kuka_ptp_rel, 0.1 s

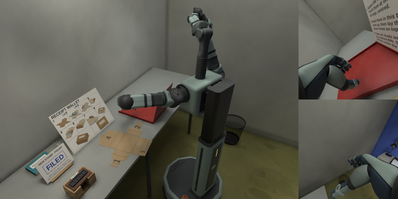R joints 167 -17 -35 77 55 -64 57, 391 -446 608, 49 -37 -79, -62 -79 -2, 81, tips 13 -10 103, 18 89 104, 3 90 105, -11 90 102. L joints 128 71 25 109 8 -28 -96, 447 247 118, 1 -35 -94, -57 77 -29, 37, tips 13 -15 104, 18 -64 105, 4 -64 105, -10 -65 102. Torso joints 735. Base. Camera -648 988 1061, 65 -52 -56, -64 -77 -3

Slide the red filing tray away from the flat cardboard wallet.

L: PTP_REL {A1 -0.71, A2 0.14, A3 -1.26, A4 0.20, A5 -1.01, A6 0.26, A7 -4.45}
L: GRIP(36.7)
